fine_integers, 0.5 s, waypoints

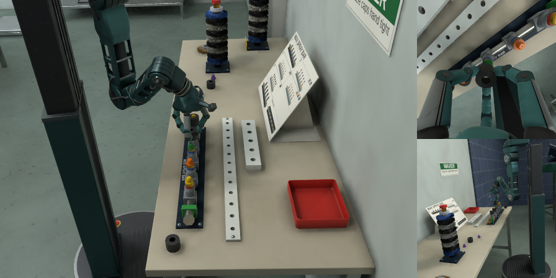R 268 -161 162, 1 1 -100, -97 -22 -1, 33, tips 0 -25 152, 21 12 152, -22 13 152. Base. Camera 138 -1230 895, 14 80 -58, 98 -20 -3
26763,-16087,16233,-24504,19490,-1,3327,0,-2548,15184,2076,1199,15211,-2195,1267,15198,0,0,0

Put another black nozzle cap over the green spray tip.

26625,-16388,13554,-24468,19724,-70,1860,0,-1613,14832,876,399,14611,-995,368,14598,10,0,1
